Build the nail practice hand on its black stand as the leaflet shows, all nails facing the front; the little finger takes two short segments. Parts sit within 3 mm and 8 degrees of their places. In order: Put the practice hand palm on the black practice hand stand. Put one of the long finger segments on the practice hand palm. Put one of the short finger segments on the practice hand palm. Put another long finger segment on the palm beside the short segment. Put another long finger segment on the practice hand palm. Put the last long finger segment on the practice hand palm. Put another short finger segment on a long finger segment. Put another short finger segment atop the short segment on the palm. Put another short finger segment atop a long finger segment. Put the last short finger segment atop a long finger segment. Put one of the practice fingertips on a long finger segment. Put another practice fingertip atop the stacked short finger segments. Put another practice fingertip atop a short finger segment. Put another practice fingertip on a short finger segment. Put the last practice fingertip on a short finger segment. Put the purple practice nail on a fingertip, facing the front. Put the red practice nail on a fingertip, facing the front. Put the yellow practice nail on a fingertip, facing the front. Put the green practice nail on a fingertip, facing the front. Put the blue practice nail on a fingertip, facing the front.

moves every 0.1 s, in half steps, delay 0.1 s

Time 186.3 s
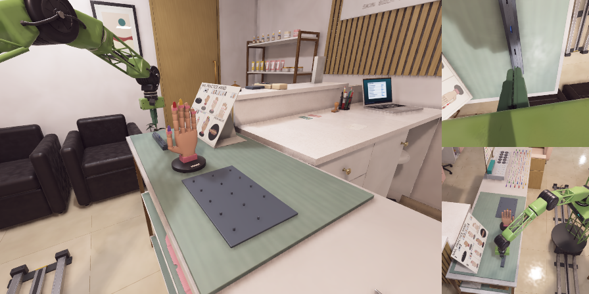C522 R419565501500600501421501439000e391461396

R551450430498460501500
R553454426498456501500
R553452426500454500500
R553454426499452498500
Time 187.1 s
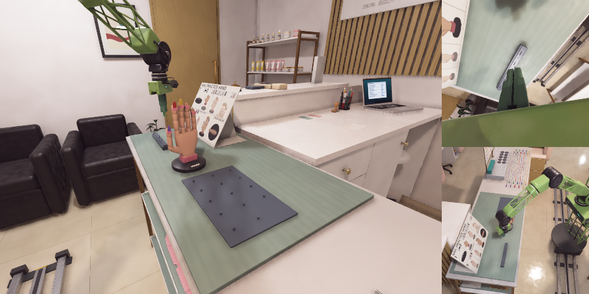C522 R441544469500600500480500402000e403431372

R553454426500448500500
R555454425497450500500
R553454426497450500500
R553454429500452500500
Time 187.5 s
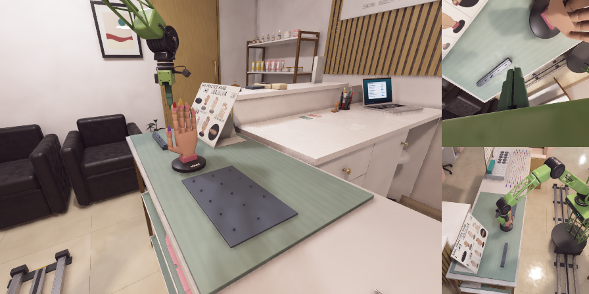C522 R452536455500600500513500401000e406422363

R553454426500456500500
R553454426500460500500
R551458430500464500500
R549464434498470501500
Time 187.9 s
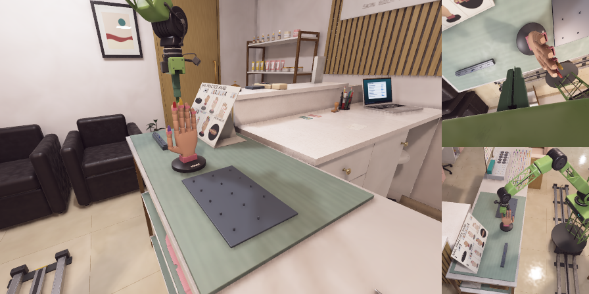C522 R463526439500600501544501410000e411412350

R543474443497478500500
R534486451499484498500
R521500468500492500500
R515508482
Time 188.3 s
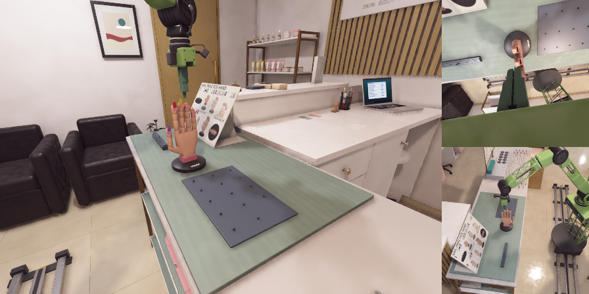C522 R472521426500600500558500419000e414406340

R507510493
hold
hold
hold
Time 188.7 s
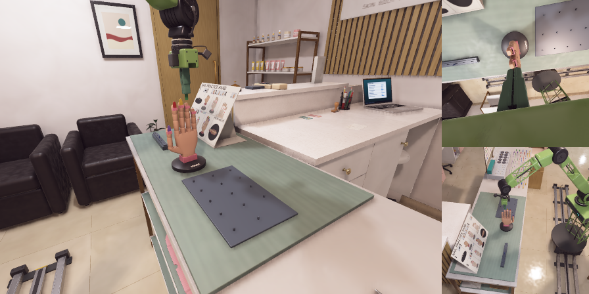C522 R472522425500600500558500418000e415406340

hold
R498504501
R498508501
R501510502
R501510502
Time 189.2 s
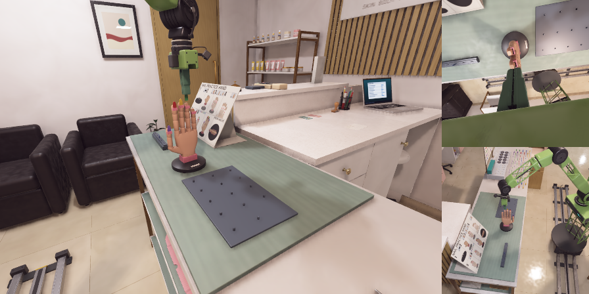C522 R472524425500600500558500418000e415407341

R500510500
R500510500
R500510500
R500512500
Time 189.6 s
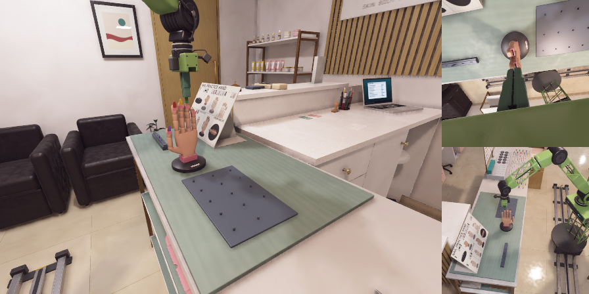C522 R472526426500600500558500418000e416407341

R500512500
R500510500
R500512500
R500510500
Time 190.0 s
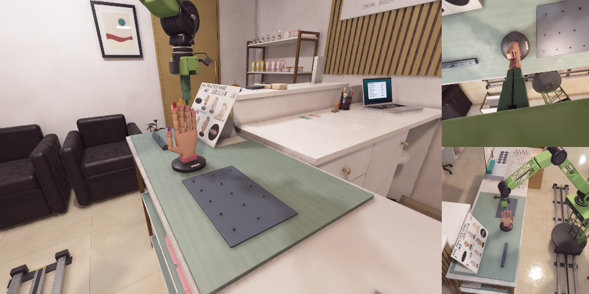C522 R472528426500600500558500418000e416409342

R500506500
hold
hold
hold
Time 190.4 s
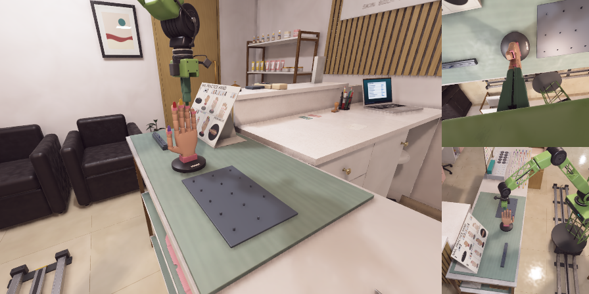C522 R472529426500600500558500418000e417409342

R500500500500500500510
R500500500500500500503
R500494500500500500510
R500480500
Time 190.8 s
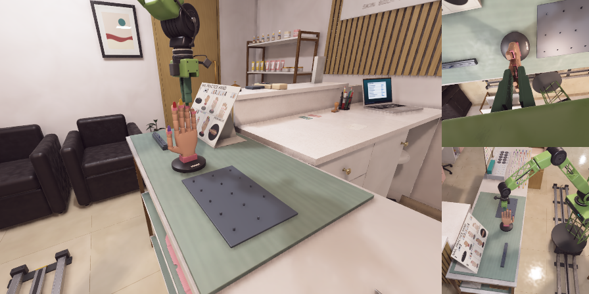C522 R472529426500600500558500418008e417409342

R500476500
hold
hold
hold
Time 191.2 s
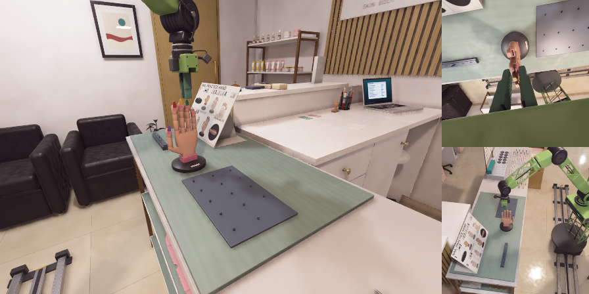C522 R472526426500600500558500418015e416408341

hold
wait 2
R493482507500502500500
R483470521500508500500
R467486543500520500500
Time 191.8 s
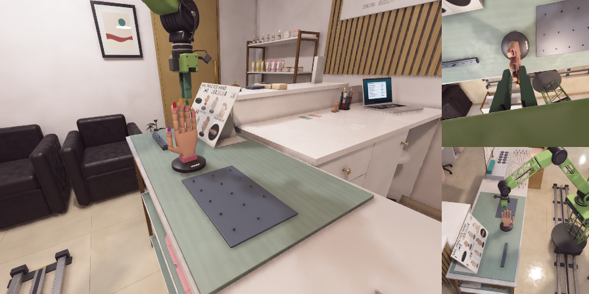C522 R471523427500600500557500418015e414407341

R452518561500532500500
R447540571500540500500
R446548570500546500500
R448554568500552500500
